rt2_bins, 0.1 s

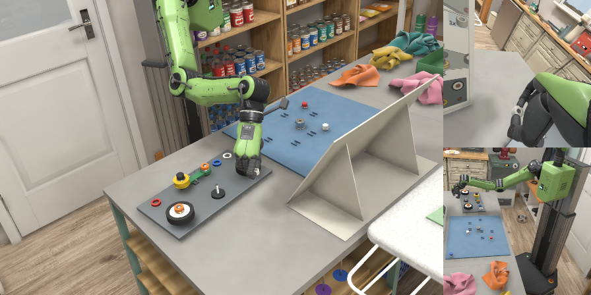R 540 -558 87, 0 0 -100, 20 -98 0, 7, tips 18 31 107, 18 60 108, 7 46 63, -10 43 56. Base. Camera 975 -1347 760, -47 70 -54, 86 49 -12

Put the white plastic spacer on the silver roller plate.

0 125 121 128 128 128 122 255 128 128 128 128 128 128 128 128 128 128 128 128 128 128 128
